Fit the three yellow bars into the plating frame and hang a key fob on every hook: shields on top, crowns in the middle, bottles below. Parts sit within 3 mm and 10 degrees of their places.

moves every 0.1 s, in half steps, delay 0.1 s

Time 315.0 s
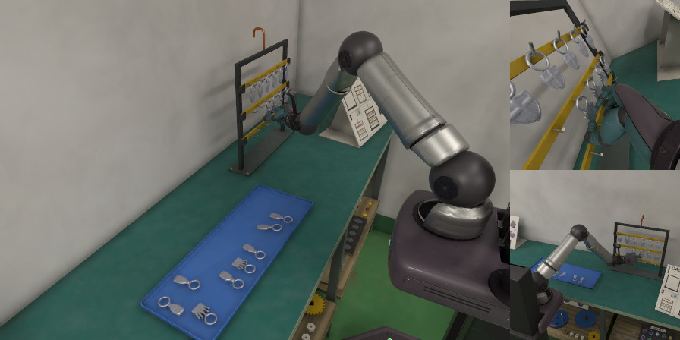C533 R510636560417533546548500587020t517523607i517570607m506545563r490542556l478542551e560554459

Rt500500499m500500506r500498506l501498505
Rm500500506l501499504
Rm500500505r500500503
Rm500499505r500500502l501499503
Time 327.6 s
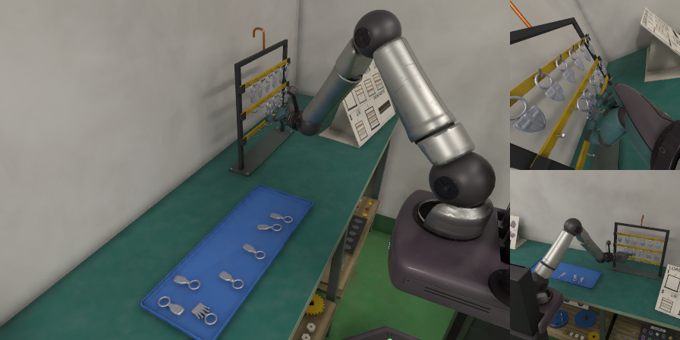C533 R511629544420537548551498586016t517526606i517568608m506545563r490543556l478542551e565542451

R466508514
R469512514
R476518512
R480520510
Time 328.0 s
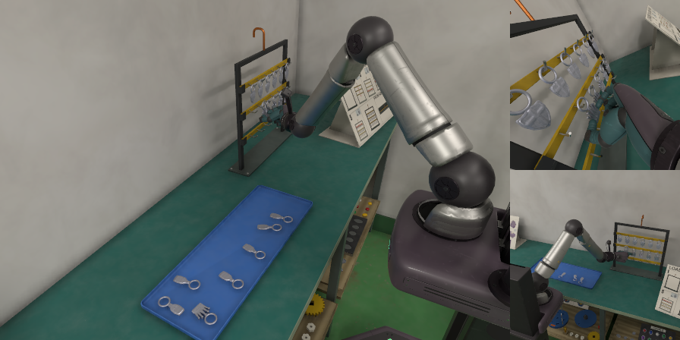C533 R506630546420535549552497585016t517526606i517568608m506545563r490543556l478542551e562545452

R488522506
R493522502
R500514500
hold
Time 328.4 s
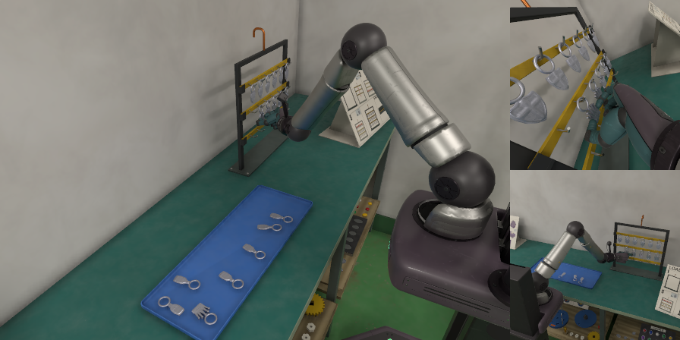C533 R504634548420534550552497585016t517526606i517568608m506545563r490543556l478542551e560549454

hold
hold
hold
Rt499510496
hold
